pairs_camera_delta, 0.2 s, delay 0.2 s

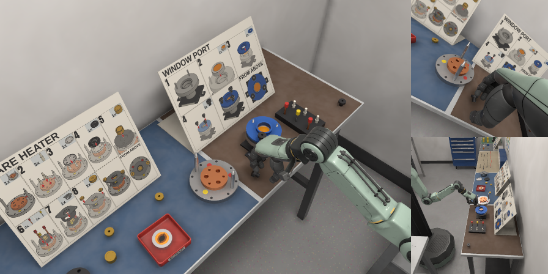R 181 104 1168, 0 65 76, -64 -59 50, 39, tips 20 27 149, 31 84 150, 8 85 150, -13 49 80. Camera 1899, 0 -65 -76

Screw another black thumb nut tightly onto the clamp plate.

position x=+0 y=+7 z=+8 grip=-1 thumb thumb_x=+0 thumb_y=+0 thumb_z=+0 index index_x=+0 index_y=+0 index_z=+1 middle middle_x=+0 middle_y=+0 middle_z=+0 ring ring_x=+0 ring_y=-1 ring_z=+0
